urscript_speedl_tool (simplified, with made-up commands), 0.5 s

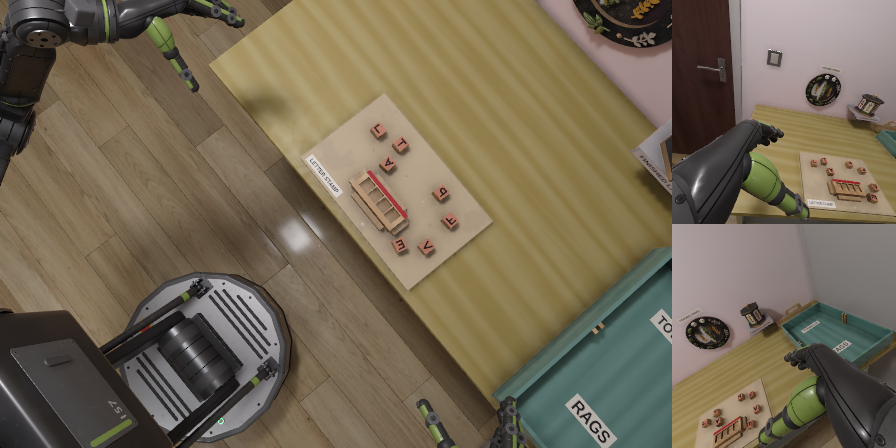R 174 669 -152, -6 56 82, 99 14 -2, 96, tips 15 -12 123, 21 106 124, 4 106 125, -13 107 122, -28 104 102. L -181 685 352, 64 67 -38, -54 4 -84, 96, tips 15 12 123, 21 -106 124, 4 -106 125, -13 -107 122, -28 -104 102. Base. Camera 988, 0 99 14, 100 0 0

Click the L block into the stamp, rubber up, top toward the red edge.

right: speedl(in_tool([-0.005, 0.012, 0.000, 0.01, 0.00, 0.01]), a=5)
right: rq_move(0)
right: set_thumb([0.000, 0.000, 0.000])
right: set_index([0.000, 0.000, 0.000])
right: set_middle([0.000, 0.000, 0.000])
right: set_ring([0.000, 0.000, 0.000])
right: set_little([0.000, 0.000, 0.000])
left: speedl(in_tool([0.006, -0.004, 0.009, 0.00, -0.01, 0.00]), a=5)
left: rq_move(0)
left: set_thumb([0.000, 0.000, 0.000])
left: set_index([0.000, 0.000, 0.000])
left: set_middle([0.000, 0.000, 0.000])
left: set_ring([0.000, 0.000, 0.000])
left: set_little([0.000, 0.000, 0.000])
set_base([0.144, -0.172, 0.005])
